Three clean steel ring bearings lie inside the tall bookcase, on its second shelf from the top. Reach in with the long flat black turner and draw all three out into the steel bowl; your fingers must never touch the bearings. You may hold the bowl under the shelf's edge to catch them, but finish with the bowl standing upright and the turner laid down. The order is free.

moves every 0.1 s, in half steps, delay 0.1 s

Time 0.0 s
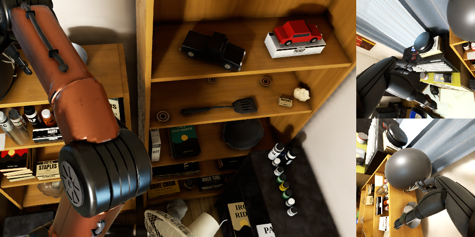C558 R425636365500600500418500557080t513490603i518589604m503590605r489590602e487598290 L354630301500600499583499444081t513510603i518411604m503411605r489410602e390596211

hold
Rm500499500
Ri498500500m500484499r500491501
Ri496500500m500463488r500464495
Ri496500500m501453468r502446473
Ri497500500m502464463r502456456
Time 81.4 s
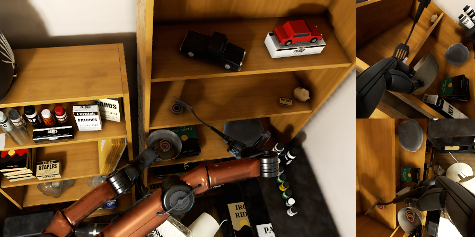C558 R570754387429519568534593510001t517532605i520563609m506527573r491536547e522728325 L507789381531586541448552432000t512467604i518457606m502458605r490454601e429754287

R487494491502490496500 L502494496
R489494491502488496500 L500494496500498500500
R489494491500488496500
R491494489500488498500
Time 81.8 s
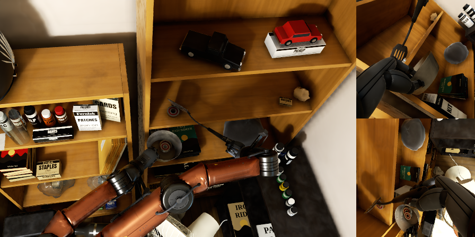C558 R568753385425521562536592513001t517532605i520563609m506527573r491536547e521728325 L507789380529586541448550431000t512467604i518457606m502458605r490454601e429753287

R491494489502488498500
R491494489502488496500
R491494489502490496500
R493494489500490498500
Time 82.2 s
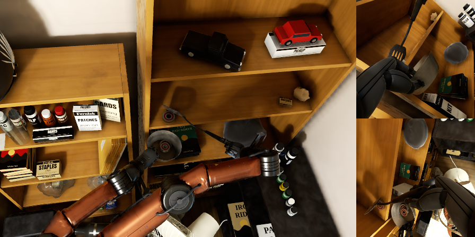C558 R566752383421522557538591517001t517532605i520563609m506527573r491536547e521727325 L507789380529586541448550431000t512467604i518457606m502458605r490454601e429753287

R495496488500492498500
R497498488500492498500
R497496490
R497498490500494500500
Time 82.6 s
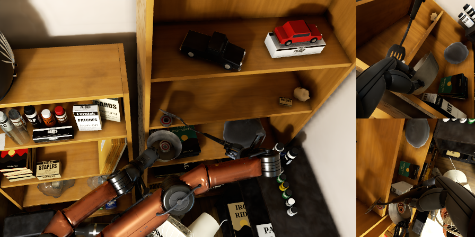C558 R566752381418523553538591519001t517532605i520563609m506527573r491536547e522727324 L507789380529586541448550431000t512467604i518457606m502458605r490454601e429753287

R495498488
R495498488500494500500
R497498488500494500500
R499500490500494500500
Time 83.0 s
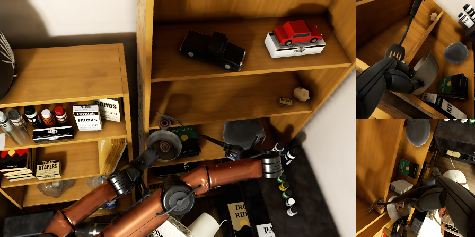C558 R565752379416523550537591521001t517532605i520563609m506527573r491536547e522727324 L507789380529586541448550431000t512467604i518457606m502458605r490454601e429753287

R497500490
R497498492500496500500
hold
hold
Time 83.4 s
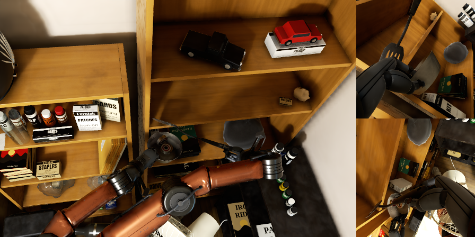C558 R565752378415523548536591522001t517532605i519563609m506527573r491536547e523727323 L507789380529586541448550431000t512468604i518457605m502459605r490454601e429753287

hold
R498500498498502502500
R498500496494506505500 L500496500
R499500494489514509500 L498496496
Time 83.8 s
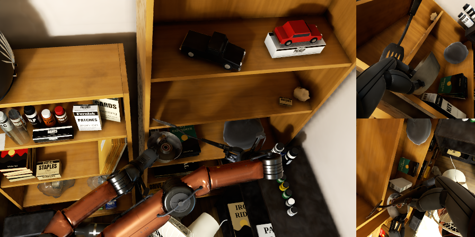C558 R564752377416522549535592519001t517532605i519563609m506527573r491536547e523727324 L507789380529586541448550431000t512468604i518457605m502458605r490454601e429753287

R499500492485520515500 L493496489
R499496490486528519500 L486496479502500500500
R499494488486534521500 L479496472
R496490484488540523500e469456507 L473492466502500500500e438498506
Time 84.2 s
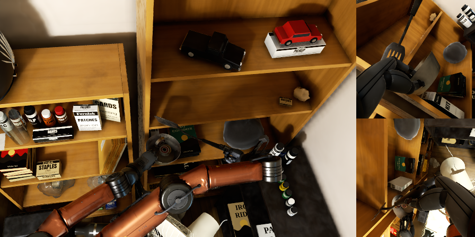C558 R565751376424517563524597503001t516532605i519563609m506527572r491536547e519723325 L505789376529587541448550431000t512468604i518457605m502458605r490454601e421751288

R496486482490544523500e466444499 L468490463e434502504
R494484482490544523500e465442493 L462486461502496500500e434500500
R492488483488544525500 L454482462502492500500e432500498
R488492479487544527500 L448478465502490500500e431500494
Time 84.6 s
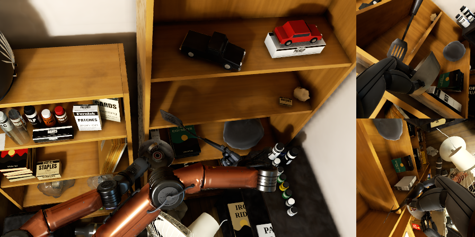C558 R565749373447511584505599490001t516532605i519563609m506527572r491536547e511712325 L497787368528587542450550429000t512468604i518457605m502458605r490454601e406750289

R486494477487544527500 L445478467502490500500e435496492
R480496480487544529500 L443476467502490500500e439494490
R476498484487544531500 L445476467500488500500e443494487
R473498493489542533500 L447472473500488500500e451488487
